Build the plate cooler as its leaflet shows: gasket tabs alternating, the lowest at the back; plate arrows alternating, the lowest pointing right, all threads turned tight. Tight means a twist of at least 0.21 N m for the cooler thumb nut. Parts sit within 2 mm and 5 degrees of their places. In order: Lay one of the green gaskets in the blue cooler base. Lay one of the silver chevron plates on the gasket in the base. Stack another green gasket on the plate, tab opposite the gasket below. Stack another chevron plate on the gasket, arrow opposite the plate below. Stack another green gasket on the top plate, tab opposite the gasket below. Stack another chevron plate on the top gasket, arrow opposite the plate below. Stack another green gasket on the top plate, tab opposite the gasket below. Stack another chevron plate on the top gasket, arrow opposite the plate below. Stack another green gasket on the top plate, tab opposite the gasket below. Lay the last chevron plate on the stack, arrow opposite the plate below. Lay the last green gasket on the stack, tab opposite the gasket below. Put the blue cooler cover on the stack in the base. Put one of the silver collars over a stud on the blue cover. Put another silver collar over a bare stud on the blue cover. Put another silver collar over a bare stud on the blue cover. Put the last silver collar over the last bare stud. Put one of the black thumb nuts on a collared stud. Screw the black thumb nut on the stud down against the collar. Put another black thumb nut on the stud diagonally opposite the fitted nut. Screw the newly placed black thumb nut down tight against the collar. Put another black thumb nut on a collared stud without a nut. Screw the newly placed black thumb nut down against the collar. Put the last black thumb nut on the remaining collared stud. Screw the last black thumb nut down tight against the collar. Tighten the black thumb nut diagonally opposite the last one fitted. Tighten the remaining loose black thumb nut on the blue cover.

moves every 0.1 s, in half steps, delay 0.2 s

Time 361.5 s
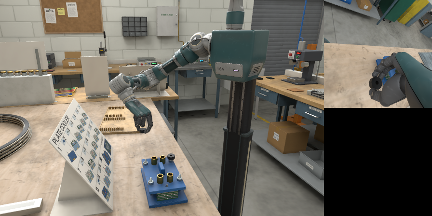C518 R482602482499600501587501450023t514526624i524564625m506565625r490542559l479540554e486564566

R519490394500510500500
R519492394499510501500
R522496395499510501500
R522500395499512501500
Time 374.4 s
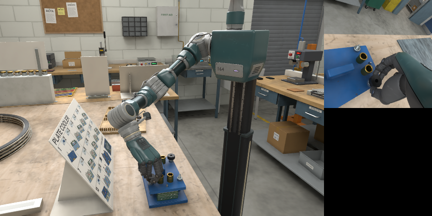C518 R492613413499600500578501437021t514530624i524567625m506565625r490540563l479539557e496561503

R503494503500570500500i498488497m500489496l500500498
R503494503500588500500t504522493m499490496r500500497l500500498
R504494502500600500500t505518494i498490497m500491496l500500498
R504496502500604500500t505515496i499492498m500492497r500501497l500501498
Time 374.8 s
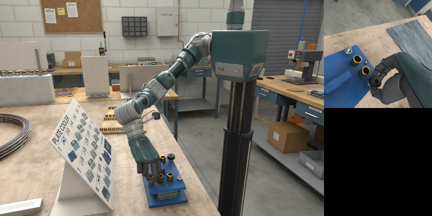C518 R492613414499600501552502414020t513531624i524567625m506564625r491540560l479540555e495565510

R507496502500606500500t504512497i499493498m500494498l500501498e536544515
R507496502500606500500t503511497
R508496500499602501500t502507498i499495499m500496498
R508498500499588501500t500501500i500499500m500499500r500500501l500500501
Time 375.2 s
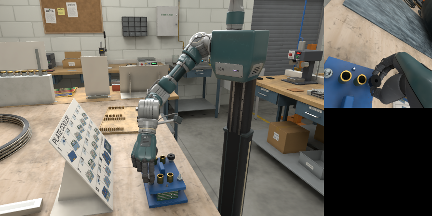C518 R493613414499600502481501402021t514530624i524567626m506565625r491541557l479541552e498574519

R507498499499556501500t500499500i500501500m500501500
R504496499500500500500t500498500i500501500l500499501
R503498500501450501500t501498500i500502500m500501500
R500498500501414501500t501498500i500502500m500501500
